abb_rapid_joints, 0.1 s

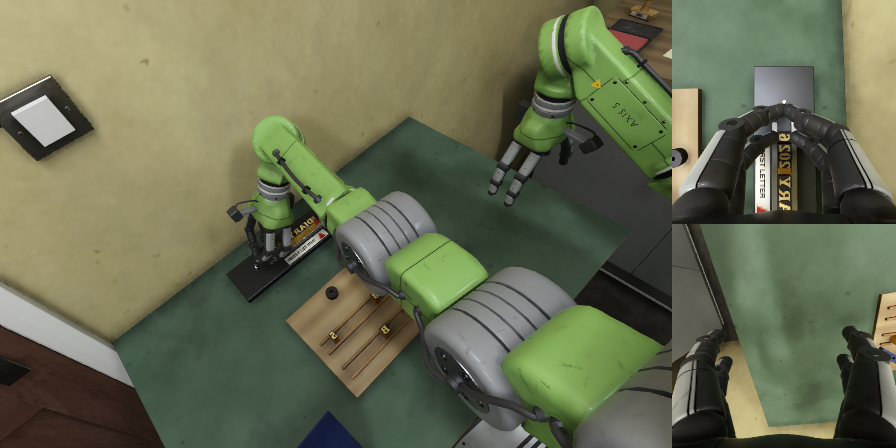R joints -2 -39 92 64 107 163 19, 421 -184 130, 0 0 -100, 0 100 0, 126, tips 18 -74 147, 18 74 147, -18 74 147, -18 -74 147. L joints -2 46 19 24 117 112 -30, 667 288 51, -4 45 -89, 100 8 0, 0, tips 18 5 145, 18 -5 145, -18 -13 146, -18 15 146. Torso joints 737. Base. Camera 160 336 703, 56 -25 -79, -57 -81 -16
T_ROB_R: MoveAbsJ [-2.3,-38.6,92.3,64.2,106.7,162.9,19.0], vmax, fine, tool0;
T_ROB_R: g_MoveTo 126.1;
T_ROB_R: Set_thumb [18.4,-73.8,146.7];
T_ROB_R: Set_index [18.4,73.7,146.7];
T_ROB_R: Set_middle [-18.4,73.7,146.7];
T_ROB_R: Set_ring [-18.4,-73.7,146.7];
T_ROB_L: MoveAbsJ [-2.1,46.3,18.6,24.0,116.6,112.3,-30.4], vmax, fine, tool0;
T_ROB_L: g_MoveTo 0.0;
T_ROB_L: Set_thumb [18.4,5.1,145.2];
T_ROB_L: Set_index [18.4,-5.5,145.3];
T_ROB_L: Set_middle [-18.4,-12.8,146.2];
T_ROB_L: Set_ring [-18.4,14.6,146.4];
Set_torso [737.2];
Set_base [0.0,0.0,0.0];

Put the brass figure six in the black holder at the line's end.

T_ROB_L: MoveAbsJ [-2.6,46.3,18.5,24.0,116.6,112.3,-29.9], vmax, fine, tool0;
T_ROB_L: Set_thumb [18.4,-5.9,139.3];
T_ROB_L: Set_index [18.4,11.4,136.2];
T_ROB_L: Set_middle [-18.4,7.3,136.8];
T_ROB_L: Set_ring [-18.4,-5.7,136.8];
Set_base [-0.2,0.0,0.0];
